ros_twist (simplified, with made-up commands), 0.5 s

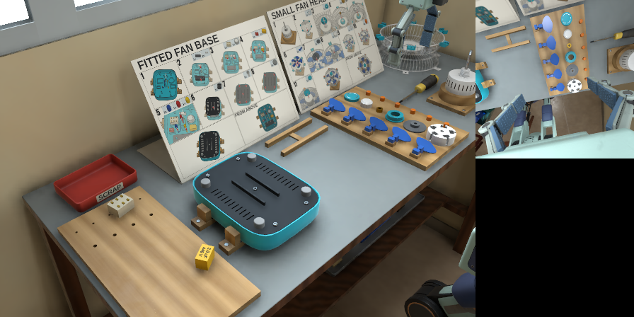R 434 -278 1022, 0 0 -100, 0 -100 0, 138. Base. Camera 7 721 1469, 57 -57 -59, -71 -70 -1

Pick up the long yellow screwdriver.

twist: {linear: {x: 0.000, y: 0.000, z: 0.000}, angular: {x: 0.00, y: 0.00, z: 0.00}}
gripper: {position: 0.138}
cmd_vel: {linear: {x: 0.011, y: -0.133}, angular: {z: 0.000}}
